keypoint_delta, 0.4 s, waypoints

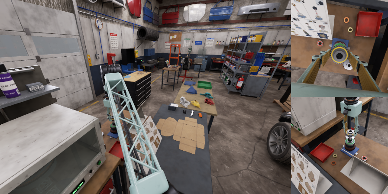R -371 748 1032, 0 100 0, -39 0 -92, 81. Camera 989, 0 43 90, 100 0 0

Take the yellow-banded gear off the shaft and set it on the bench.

R471450461485500490514500507
